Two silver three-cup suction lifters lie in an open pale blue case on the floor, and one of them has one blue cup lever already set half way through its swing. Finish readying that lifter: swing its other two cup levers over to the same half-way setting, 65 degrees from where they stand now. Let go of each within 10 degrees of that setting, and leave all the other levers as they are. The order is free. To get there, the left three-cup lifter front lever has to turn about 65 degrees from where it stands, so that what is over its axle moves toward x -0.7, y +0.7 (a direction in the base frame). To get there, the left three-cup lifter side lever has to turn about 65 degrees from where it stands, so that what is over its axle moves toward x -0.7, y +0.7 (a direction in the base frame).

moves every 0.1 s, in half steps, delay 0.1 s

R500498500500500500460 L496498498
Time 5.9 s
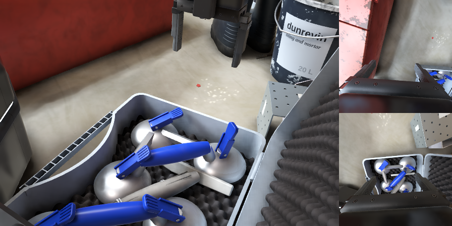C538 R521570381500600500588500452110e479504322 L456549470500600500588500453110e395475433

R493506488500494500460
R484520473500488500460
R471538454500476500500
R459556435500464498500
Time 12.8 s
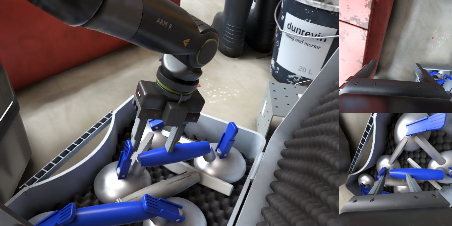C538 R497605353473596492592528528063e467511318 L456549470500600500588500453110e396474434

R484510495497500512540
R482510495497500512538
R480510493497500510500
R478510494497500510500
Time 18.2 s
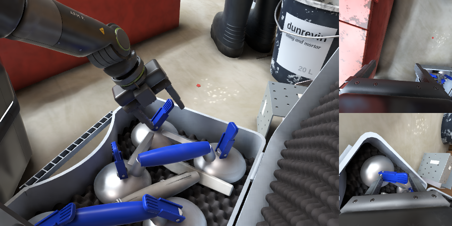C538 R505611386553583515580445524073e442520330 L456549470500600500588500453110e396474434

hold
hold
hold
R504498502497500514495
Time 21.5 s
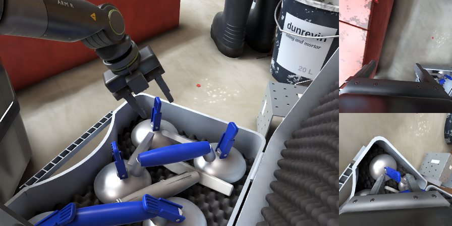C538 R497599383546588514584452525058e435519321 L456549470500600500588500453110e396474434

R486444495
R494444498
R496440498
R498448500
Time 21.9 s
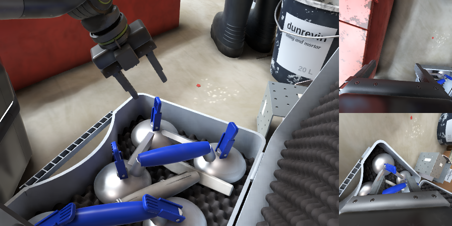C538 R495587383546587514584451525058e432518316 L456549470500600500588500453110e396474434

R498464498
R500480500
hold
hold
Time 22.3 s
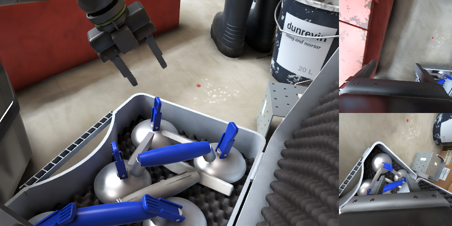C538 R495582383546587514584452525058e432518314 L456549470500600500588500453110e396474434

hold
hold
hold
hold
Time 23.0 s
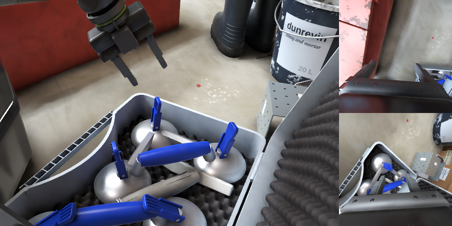C538 R495582383547587514584451525058e432518315 L456549470500600500588500453110e396474434

done
